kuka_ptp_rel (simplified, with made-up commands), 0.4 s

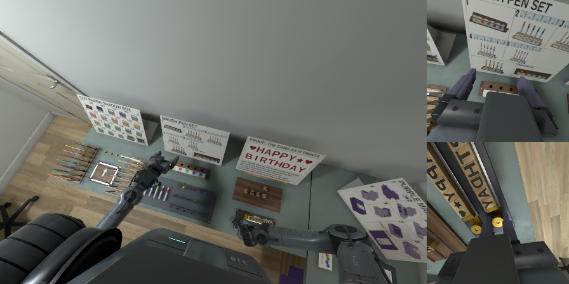R joints 29 39 -125 98 -8 -51 -135, 53 -205 29, 0 0 -100, -98 21 0, 23. L joints -46 22 -1 124 1 -35 21, 312 300 229, 67 0 -74, 0 -100 0, 94. Torso joints 781. Base. Camera 210 14 1005, 30 8 -95, 26 -97 0

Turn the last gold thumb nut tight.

R: PTP_REL {A1 0.12, A2 0.12, A3 0.03, A4 0.02, A5 -0.21, A6 0.19, A7 0.00}
R: GRIP(12.6)
